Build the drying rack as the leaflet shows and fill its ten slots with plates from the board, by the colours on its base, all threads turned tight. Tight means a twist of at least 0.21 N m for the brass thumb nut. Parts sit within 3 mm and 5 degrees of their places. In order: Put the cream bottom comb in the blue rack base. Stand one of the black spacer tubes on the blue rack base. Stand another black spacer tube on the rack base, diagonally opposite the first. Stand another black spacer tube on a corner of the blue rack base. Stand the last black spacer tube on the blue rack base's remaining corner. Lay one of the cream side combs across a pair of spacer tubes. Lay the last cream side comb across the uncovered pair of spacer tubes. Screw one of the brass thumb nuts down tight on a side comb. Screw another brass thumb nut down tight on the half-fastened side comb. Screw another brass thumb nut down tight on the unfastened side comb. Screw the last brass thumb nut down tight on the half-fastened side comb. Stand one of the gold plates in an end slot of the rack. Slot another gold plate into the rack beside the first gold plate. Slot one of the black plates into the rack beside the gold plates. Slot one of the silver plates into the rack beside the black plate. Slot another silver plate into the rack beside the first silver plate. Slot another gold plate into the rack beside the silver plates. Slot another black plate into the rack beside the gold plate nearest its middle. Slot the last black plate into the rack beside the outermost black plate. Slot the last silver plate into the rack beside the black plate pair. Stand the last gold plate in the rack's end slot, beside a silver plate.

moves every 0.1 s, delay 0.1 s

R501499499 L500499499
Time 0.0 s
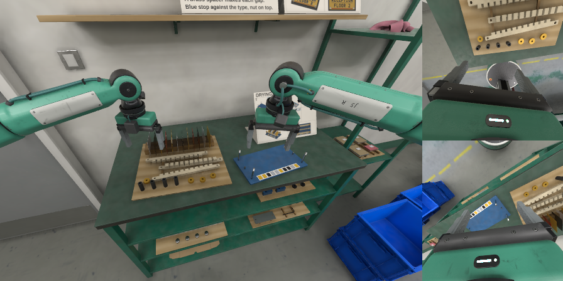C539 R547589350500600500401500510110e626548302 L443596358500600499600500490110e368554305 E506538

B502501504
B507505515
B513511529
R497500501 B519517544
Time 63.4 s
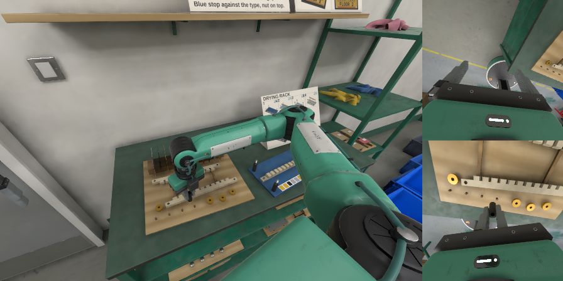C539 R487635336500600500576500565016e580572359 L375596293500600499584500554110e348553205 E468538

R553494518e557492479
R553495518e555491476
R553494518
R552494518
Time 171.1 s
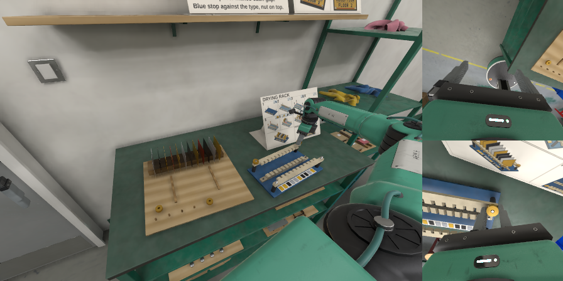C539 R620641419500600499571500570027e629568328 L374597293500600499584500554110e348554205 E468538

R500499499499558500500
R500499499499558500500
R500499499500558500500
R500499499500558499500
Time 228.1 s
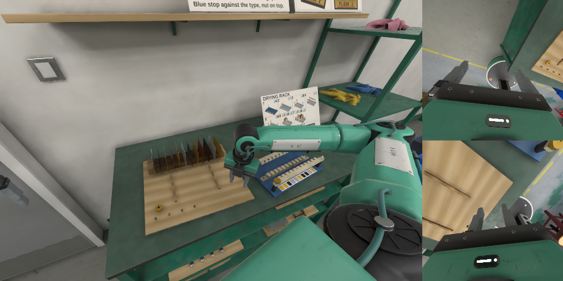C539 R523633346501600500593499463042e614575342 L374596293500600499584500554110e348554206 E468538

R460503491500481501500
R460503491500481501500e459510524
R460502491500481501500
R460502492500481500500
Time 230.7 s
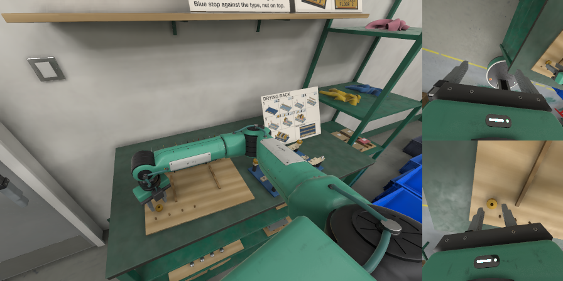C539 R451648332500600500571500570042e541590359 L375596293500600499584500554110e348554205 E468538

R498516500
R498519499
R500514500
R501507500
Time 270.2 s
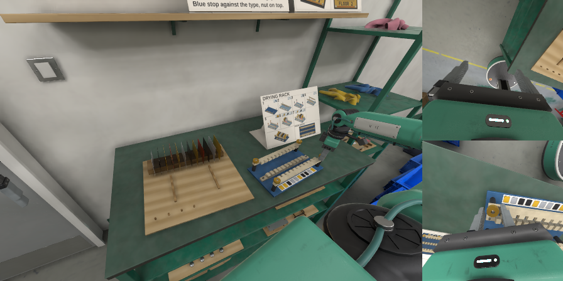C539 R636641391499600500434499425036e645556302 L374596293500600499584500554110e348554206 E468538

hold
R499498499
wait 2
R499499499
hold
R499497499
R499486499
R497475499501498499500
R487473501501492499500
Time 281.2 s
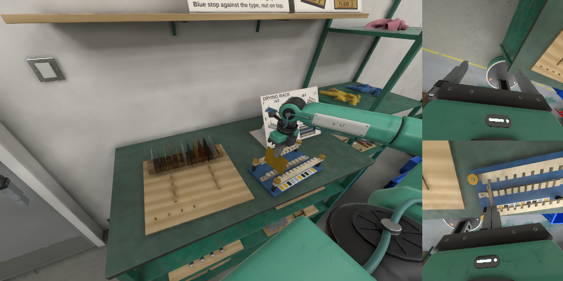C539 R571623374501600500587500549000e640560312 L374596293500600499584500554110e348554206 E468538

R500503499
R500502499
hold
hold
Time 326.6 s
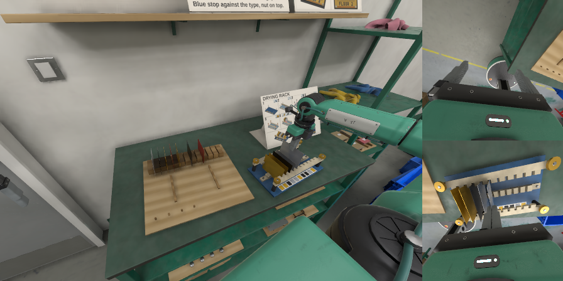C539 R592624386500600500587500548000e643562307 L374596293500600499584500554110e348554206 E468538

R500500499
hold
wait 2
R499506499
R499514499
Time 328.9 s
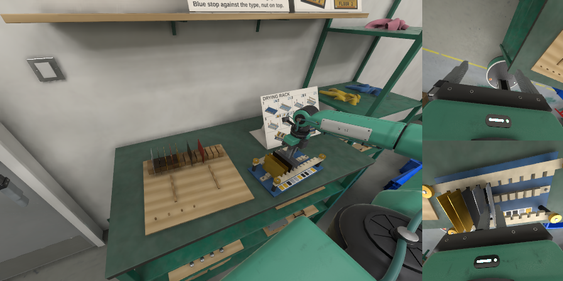C539 R592636386500600500587500549013e642562309 L374596293500600499584500554110e348554206 E468538

R497476499
R483471500
R466475501500501500505
R453481503
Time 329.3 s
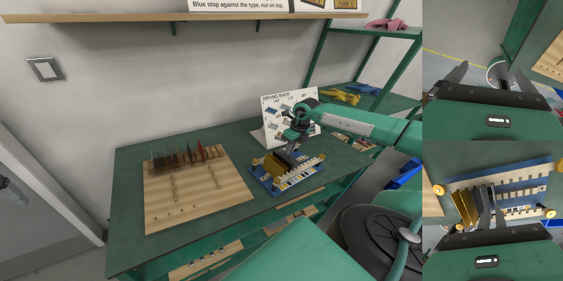C539 R585626387500600500588500548016e640562311 L374596293500600499584500554110e348554206 E468538

R448488503500502499500
R445493503
R445495503500502500500
R446497503500502501500e472502537
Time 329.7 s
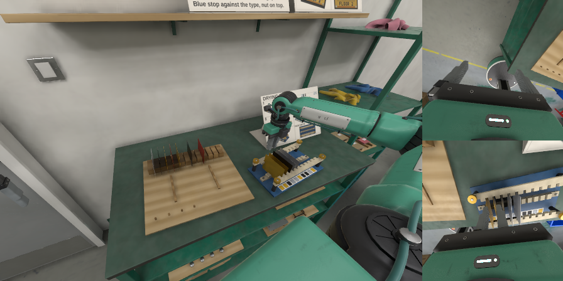C539 R563623388501600500589499546018e632564325 L374596293500600499584500554110e348554205 E468538

R446497503500502501500e469500537
R446497504500502500500e467499536
R446497504500502500500
R446497504500502500500
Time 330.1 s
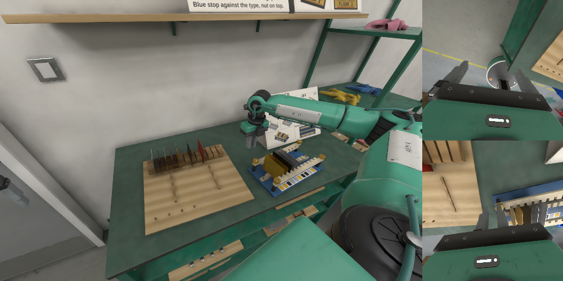C539 R541622390501600500590499543018e619564339 L374596293500600499584500554110e348554205 E468538

R445497503
R446497503500502500500
R446497503
R447498503501502501500e455499525
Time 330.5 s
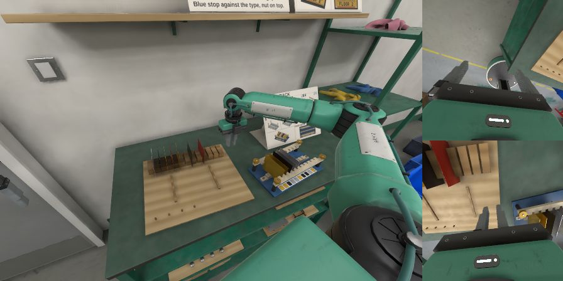C539 R518621392501600499591499541018e602565351 L374596293500600499584500554110e348554205 E468538

R446498504501502501500e455497522
R446497504
R446497503500502500500
R446497503
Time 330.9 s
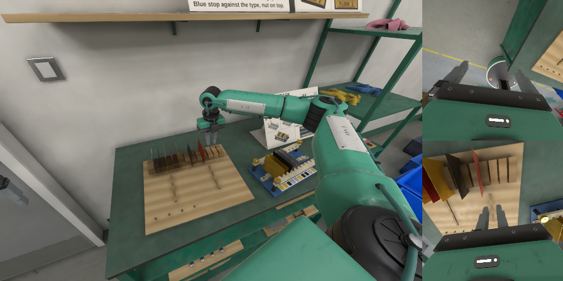C539 R495621393501600500592499538018e582564359 L375596293500600499584500554110e348554205 E468538

R447498504501502500500
R447499504501502501500
R447502504500502501500
R449506503500502500500
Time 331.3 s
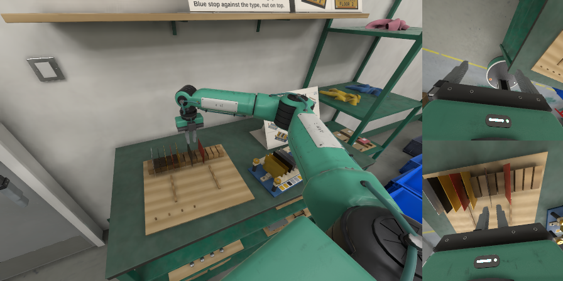C539 R476621395500600500593500536018e566564362 L375596293500600499584500554110e348554205 E468538

R454511503
R470517502501501501500
R488520501
R499513500
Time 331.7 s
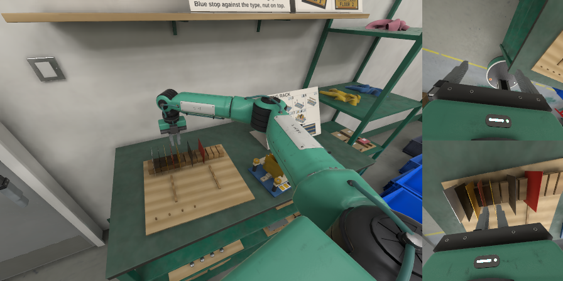C539 R460628396501600500594499534018e548568363 L375596293500600499584500554110e349554205 E468538

R502504499
hold
hold
hold
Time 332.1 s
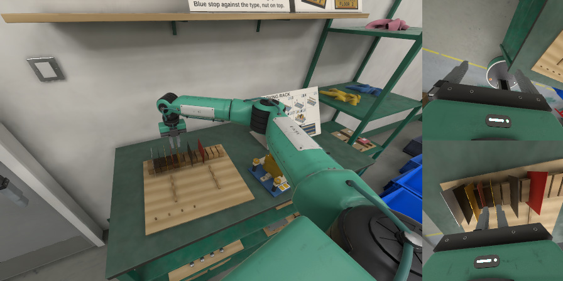C539 R459629396500600500594500534018e547568363 L375596293500600499584500554110e348554205 E468538

hold
R502500500
R503500500
hold
hold
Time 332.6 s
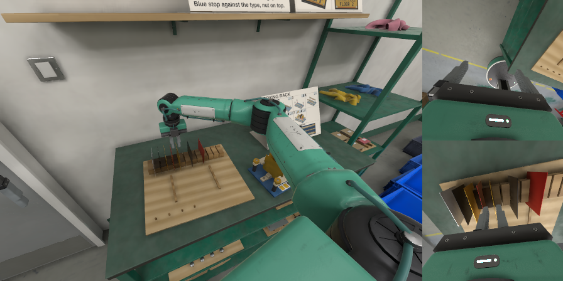C539 R460629396500600500594500534018e548568363 L375596293500600499584500554110e348554205 E468538

hold
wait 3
R501510499
R501520499
R501523499
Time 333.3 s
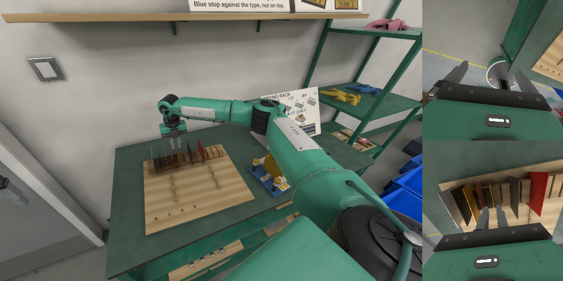C539 R460633396500600500594500534018e547570363 L375596293500600499584500554110e348554205 E468538

R501518499
R501510499
R501503499
hold
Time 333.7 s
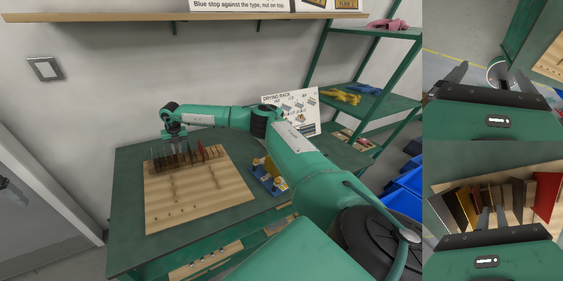C539 R460639396500600500594500534018e547573363 L375596293500600499584500554110e348554205 E468538

R501499499500500500482
hold
hold
hold
hold
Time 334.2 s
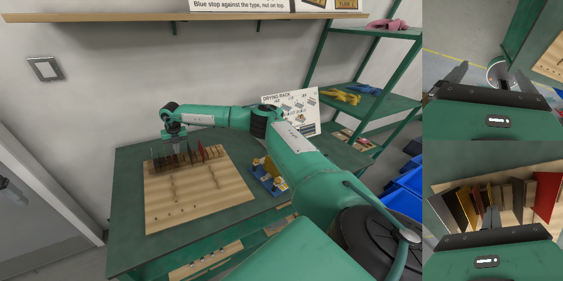C539 R460639396500600500594500534000e547573363 L375596293500600499584500554110e348554205 E468538

hold
R501487499
R501474499
R502461500
R505456499
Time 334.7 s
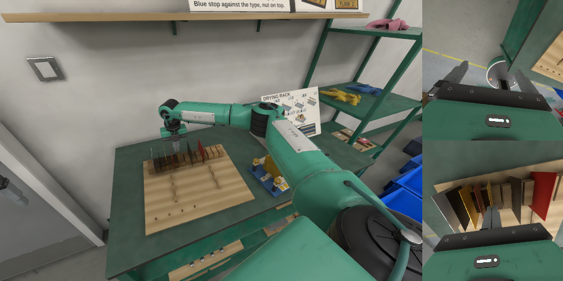C539 R460634396500600500594500534000e548571363 L375596293500600499584500554110e348554205 E468538

R514452499
R525455497500499500500e520477501 Le500501502
R537462497
R546470496500498499500
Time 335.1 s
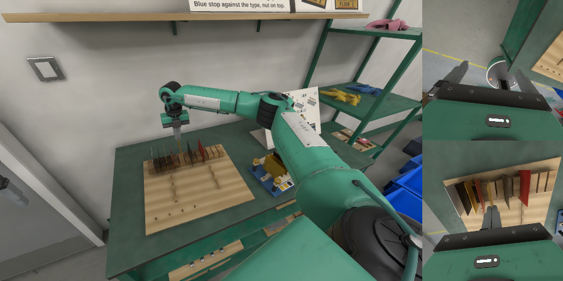C539 R467613395500600501594500535000e558560363 L375596293500600499584500554110e349554205 E468538

R553481496
R555489496499498500500
R555495496499498500500
R556497496500498500500
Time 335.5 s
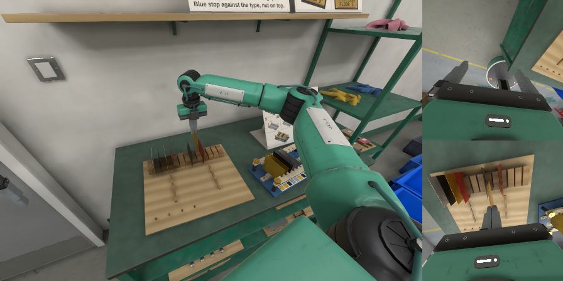C539 R488606394500600500593500537000e578558360 L375596293500600499584500554110e348554205 E468538

R555499496500498500500
R556499495
R555500495499498499500
R555499496500498499500
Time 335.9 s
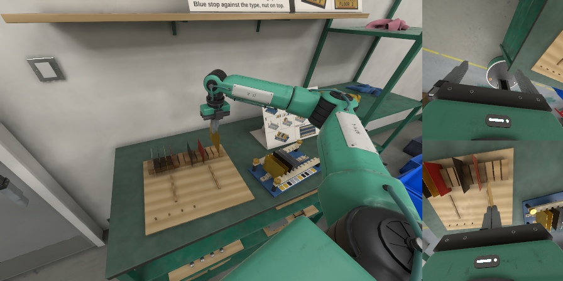C539 R511606393500600500592500539000e598560353 L375596293500600499584500554110e348554205 E468538

R555499496500498500500
R555499495500498500500
R555499495
R555499496500498500500
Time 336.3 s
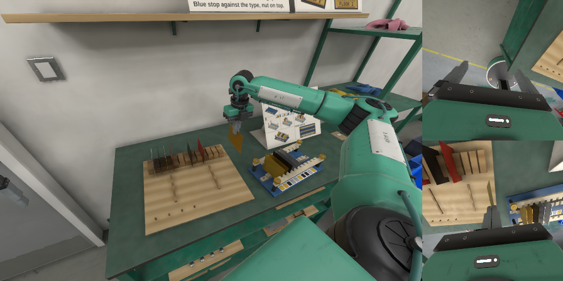C539 R531606392500600500591500542000e611561345 L374596293500600499584500554110e348554205 E468538

R554500496
R555500495500498499500
R555499495500498499500
R554498496500498500500
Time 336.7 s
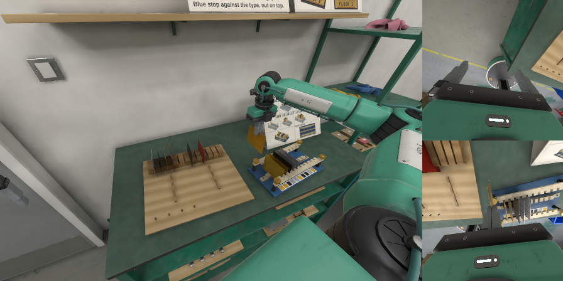C539 R556606391500600500590499544000e629562328 L374596293500600499584500554110e348554205 E468538

R554499496500498500500
R555499496
R554500495500498499500
R553503495e517503473
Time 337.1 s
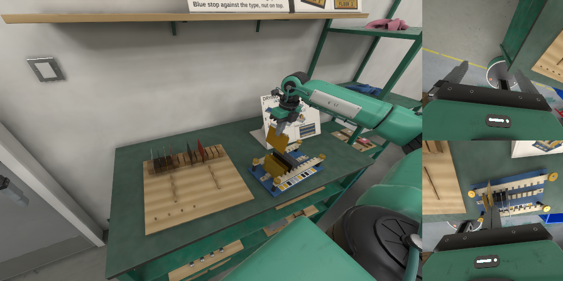C539 R579606390500600500589500547000e638562315 L374596293500600499584500554110e348554205 E468538

R546515496500499500500e513505477 Le500502503
R536527497500499500500
R520530498
R508527498
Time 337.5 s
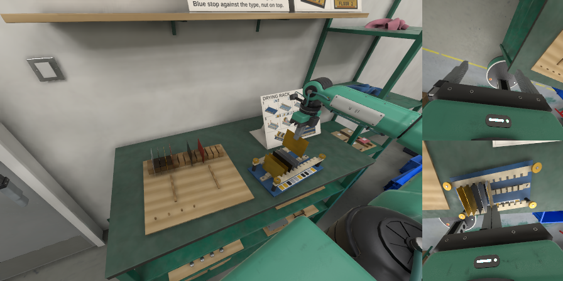C539 R595612389500600500587500548000e642563308 L374595293500600499584500554110e348554206 E468538

R501517499
R499508499
R499502499
hold
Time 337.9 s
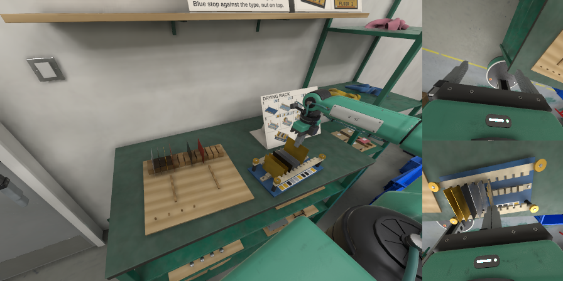C539 R598621389501600500587500549000e643563307 L374596293500600499584500554110e348554206 E468538

hold
R500498498
hold
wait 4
R499501499
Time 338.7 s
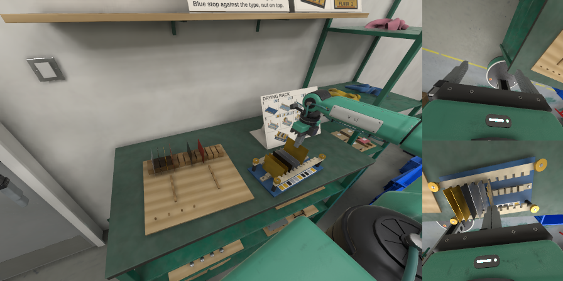C539 R598621389501600500587499549000e643563307 L374596293500600499584500554110e348554206 E468538

R499503499
R500504499
R500502499
R500502498
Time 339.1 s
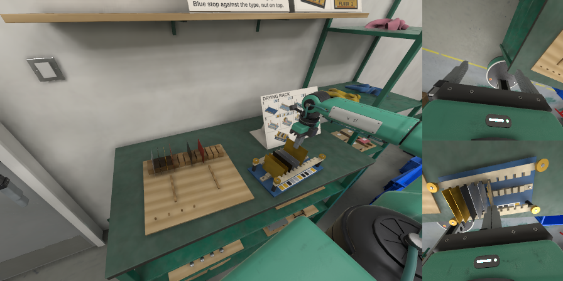C539 R598623389501600500587499549000e643563307 L374596293500600499584500554110e348554206 E468538

R499503498
R500503499
R500501499
hold
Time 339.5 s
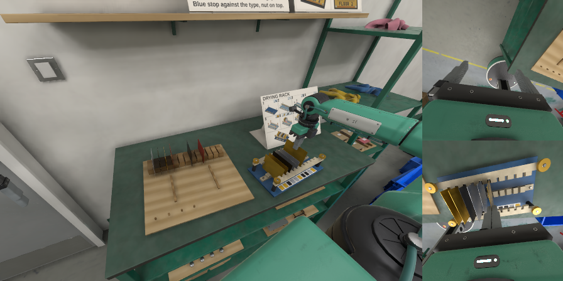C539 R598624389500600500587499549000e643563307 L374596293500600499584500554110e348554206 E468538

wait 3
R499499498
R498499498
hold
hold
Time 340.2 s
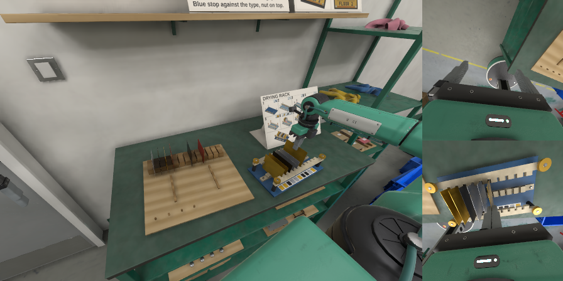C539 R597624388501600500587499549000e643563307 L374596293500600499584500554110e348554206 E468538

R500498499
hold
R500502499
R500510499
R500516499
R500518499
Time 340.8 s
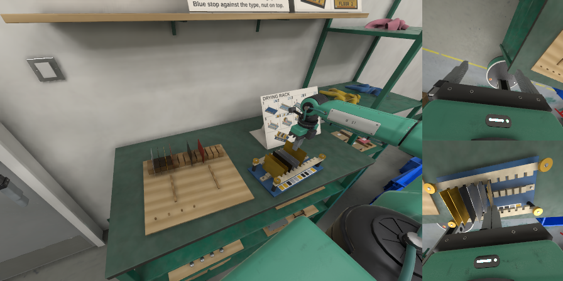C539 R597626389501600500587499549000e643563307 L374596293500600499584500554110e348554206 E468538

R499516499
R499512498
R499508498
R500506499
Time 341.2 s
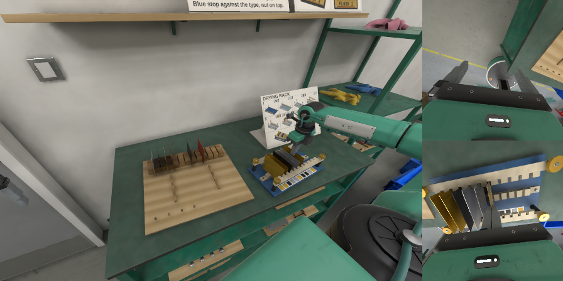C539 R597634388501600500587499549000e642562308 L374596293500600499584500554110e348554206 E468538

R500505499
hold
hold
hold
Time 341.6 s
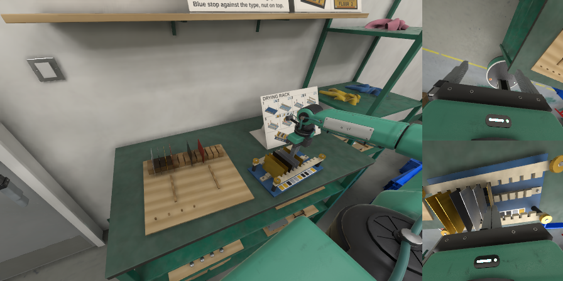C539 R597636389501600500587499549000e642562308 L374596293500600499584500554110e348554206 E468538

R500500498500500500513
hold
hold
R500499499
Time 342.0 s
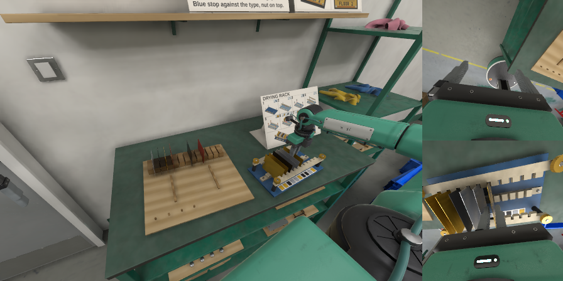C539 R597636388501600500587499549013e642562308 L374596293500600499584500554110e348554206 E468538

hold
hold
R500486499
R497474499
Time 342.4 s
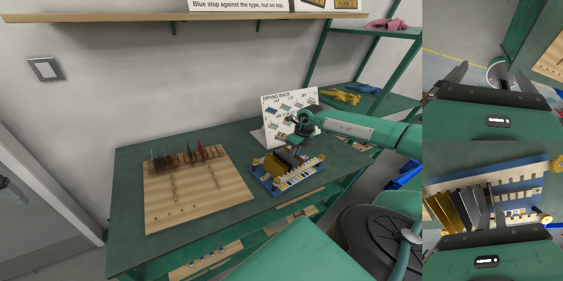C539 R597634388501600500587499549013e642562308 L374596293500600499584500554110e348554206 E468538

R482470500500501500500
R464475502500501500505
R451482505500501500500
R447488505500502500500
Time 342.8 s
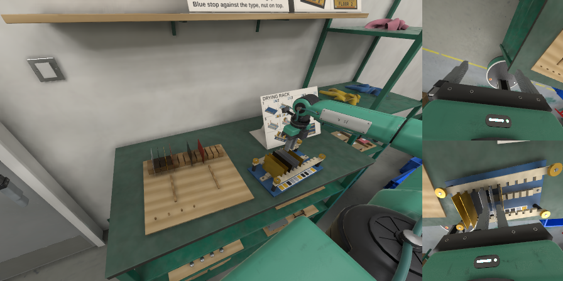C539 R585624390500600500588499548018e639563314 L374596293500600499584500554110e348554206 E468538

R445493505
R445495504500502500500
R445496504500502500500e472499536 Le501500501
R445496505500502500500
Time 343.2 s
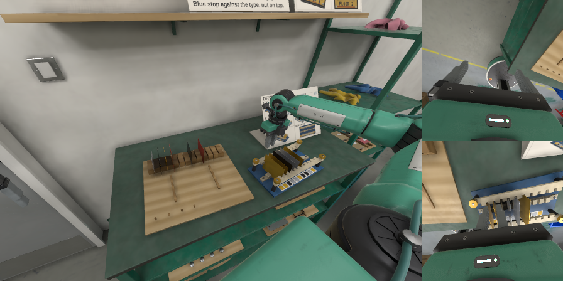C539 R565623392501600500589499545018e632563324 L374596293500600499584500554110e348554206 E468538

R445496506500502500500
R445498504500502500500
R445498504500502501500
R445497505500502501500
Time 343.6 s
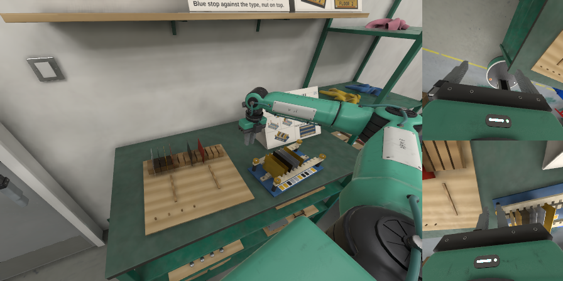C539 R539622394501600500591499542018e616563341 L374596293500600499584500554110e348554205 E468538

R445497505501502500500
R445497505501502500500
R444497505500502500500e454498527
R445497505500502501500e452497523
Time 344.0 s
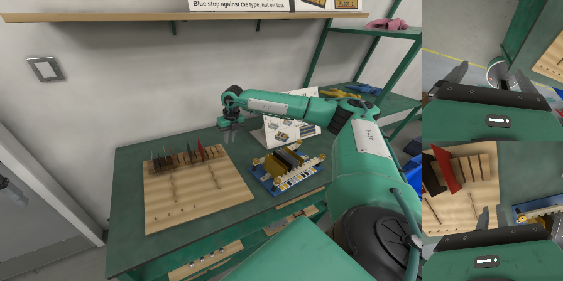C539 R519621396501600500592499540018e603563350 L374596293500600499584500554110e348554205 E468538

R445497505501502501500e451498521
R446498504501502500500e451500518
R445499504500502500500e446501517
R446501505500502500500e447500513
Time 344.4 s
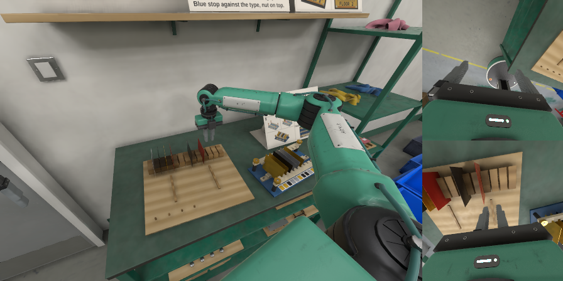C539 R493621399501600500593499537018e578562360 L375596293500600499584500554110e348554205 E468538

R447506505501502501500
R452510505501502501500
R469516503
R487519501
